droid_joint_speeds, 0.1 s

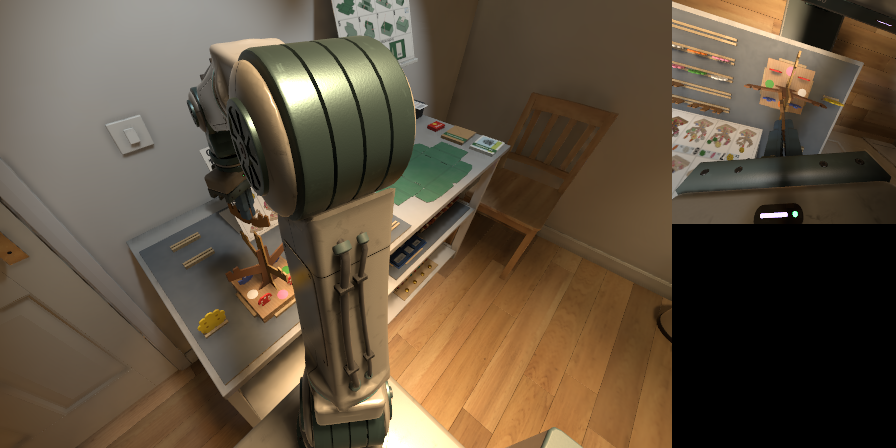R joints 38 3 26 110 -2 67 -32, 443 -93 271, -1 0 -100, -35 94 0, 3. Torso joints 510. Base. Camera -18 92 685, 51 -50 -70, -70 -72 0

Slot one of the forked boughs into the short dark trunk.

[-0.22, -0.16, 0.12, 0.28, 0.14, -0.13, 1.01, 1.00, 0.000, 0.000, 0.000, 0.00]
